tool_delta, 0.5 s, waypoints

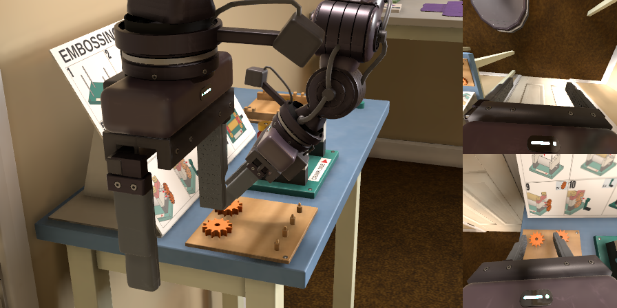R -12 418 859, -67 73 12, 23 5 97, 54. L -43 242 435, 0 100 0, -36 0 -93, 110. Base. Camera 484, -1 39 92, 100 2 0

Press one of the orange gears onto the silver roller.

R497489505507503485500 L500500500500500500500 B500500500
